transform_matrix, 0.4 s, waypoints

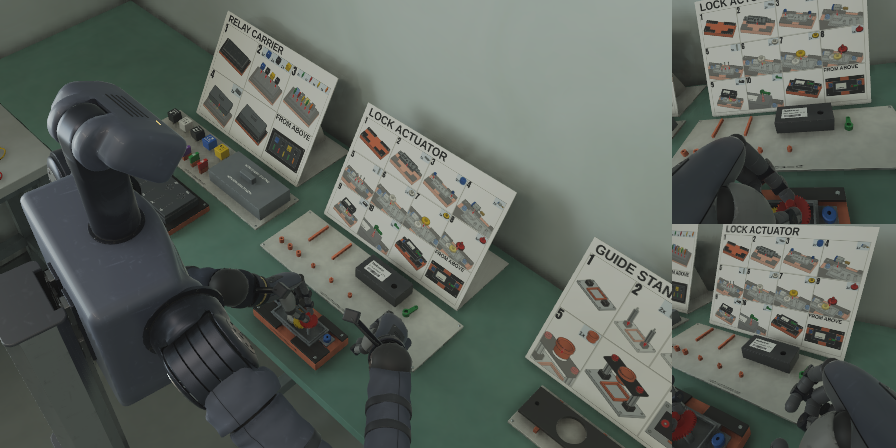R 420 -112 123, -18 56 -81, 95 31 0, 15, tips 17 26 106, 17 68 108, 6 43 74, -10 40 66, -22 39 59. L 366 16 96, 26 -36 -89, -85 -52 -4, 0, tips 16 -37 124, 16 -57 125, 6 -45 63, -10 -43 56, -22 -41 51. Camera -113 -804 1388, 38 56 -73, 82 -57 -1
right matrix: -0.250 0.952 -0.179 0.420 0.769 0.307 0.560 -0.112 0.588 0.002 -0.809 0.123; gripper: 0.015; thumb: 0.017 0.026 0.106; index: 0.017 0.068 0.108; middle: 0.006 0.043 0.074; ring: -0.010 0.040 0.066; little: -0.022 0.039 0.059
left matrix: 0.454 -0.851 0.264 0.366 -0.771 -0.523 -0.363 0.016 0.448 -0.039 -0.893 0.096; gripper: 0.000; thumb: 0.016 -0.037 0.124; index: 0.016 -0.057 0.125; middle: 0.006 -0.045 0.063; ring: -0.010 -0.043 0.056; little: -0.022 -0.041 0.051

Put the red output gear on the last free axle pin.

right matrix: -0.250 0.952 -0.179 0.420 0.769 0.307 0.560 -0.112 0.588 0.002 -0.809 0.122; thumb: 0.018 0.025 0.106; index: 0.017 0.068 0.107; middle: 0.006 0.044 0.074; little: -0.021 0.039 0.059
left matrix: 0.475 -0.843 0.254 0.365 -0.765 -0.538 -0.354 0.016 0.434 -0.026 -0.900 0.089; thumb: 0.017 -0.046 0.121; index: 0.017 -0.048 0.122; little: -0.021 -0.041 0.052
